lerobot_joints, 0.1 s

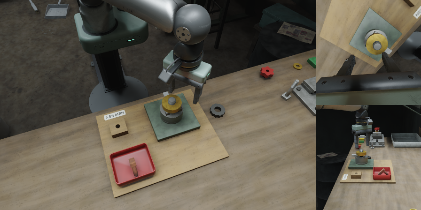R joints 17 52 61 70 -44 81 -89, 642 153 126, 0 1 -100, -78 -62 0, 67. Torso joints 450. Camera 995 -40 622, -56 18 -81, 33 94 -2
{"j1.pos": 16.7, "j2.pos": 52.3, "j3.pos": 60.9, "j4.pos": 70.2, "j5.pos": -44.2, "j6.pos": 80.8, "j7.pos": -89.0, "grip.pos": 61, "t1.pos": 450.2}

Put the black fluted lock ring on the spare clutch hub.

{"j1.pos": 10.4, "j2.pos": 55.6, "j3.pos": 60.2, "j4.pos": 65.6, "j5.pos": -46.5, "j6.pos": 81.7, "j7.pos": -95.0, "grip.pos": 61, "t1.pos": 450.2}
